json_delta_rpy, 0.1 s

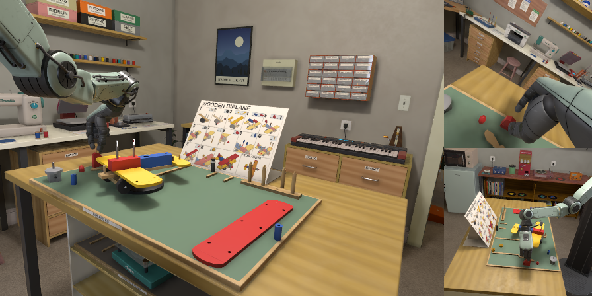R 696 -252 92, -6 9 -99, 88 48 0, 13, tips 20 33 148, 21 79 150, 8 52 90, -13 48 80. Base. Camera -401 -254 332, 89 -41 -22, -41 -91 5

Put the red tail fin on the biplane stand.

{"arm": {"position": {"x": 0.0, "y": 0.3, "z": -1.0}}}
